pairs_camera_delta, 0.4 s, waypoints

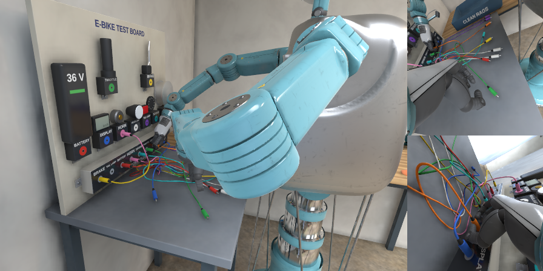R -204 53 1012, -37 86 35, -21 29 -93, 8, tips 18 31 107, 18 63 107, 6 45 63. L -13 150 656, 12 98 15, 16 13 -98, 11, tips 18 -28 107, 17 -66 108, 6 -43 74. Base. Camera 429, 4 -95 -30

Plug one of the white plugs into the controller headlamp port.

R: position x=+4 y=-4 z=-1 rotation rx=-0.3 ry=+0.2 rz=-0.1 grip=+3 thumb thumb_x=-1 thumb_y=-3 thumb_z=+0 index index_x=-1 index_y=+2 index_z=+0 middle middle_x=+0 middle_y=-1 middle_z=+10 | L: position x=-4 y=-1 z=+2 rotation rx=-0.3 ry=+1.5 rz=+0.9 grip=+1 thumb thumb_x=+0 thumb_y=+1 thumb_z=+0 index index_x=+0 index_y=+0 index_z=-1 middle middle_x=+0 middle_y=+0 middle_z=-1 | base forward=+0 left=+0 turn_left=+0.0
